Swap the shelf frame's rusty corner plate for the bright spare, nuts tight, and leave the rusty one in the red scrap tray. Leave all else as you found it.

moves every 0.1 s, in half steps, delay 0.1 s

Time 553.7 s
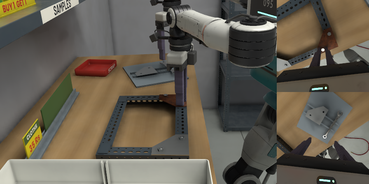C525 R527598544500600500578500562102e564536609 L526612470500600500548500588019e553547399

L500500500500524500500
hold
hold
L498500500500500500481
hold
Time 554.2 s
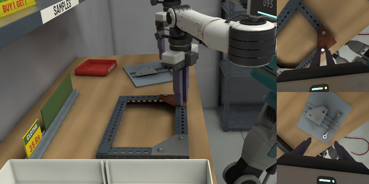C525 R527598544500600500578500562102e564536609 L526612470500600500564500577019e553547400

L500500500
hold
L500500500
hold
L500500500500492500500
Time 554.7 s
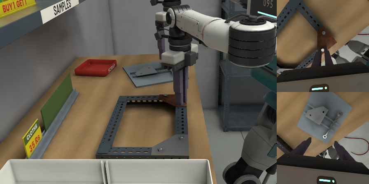C525 R527598544500600500578500562102e564536609 L526612470500600500564500576012e553547400

L500500500500454500500
L500500500500416500500
L500500500500398500500
L500500500500394500500
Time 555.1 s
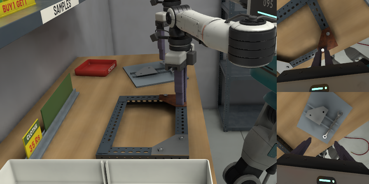C525 R527598544500600500578500562102e564536609 L526612470500600500527500596012e553547400

L500500500500392500500
L500500500500392500500
L500500500500394500500
L500500500500394500500
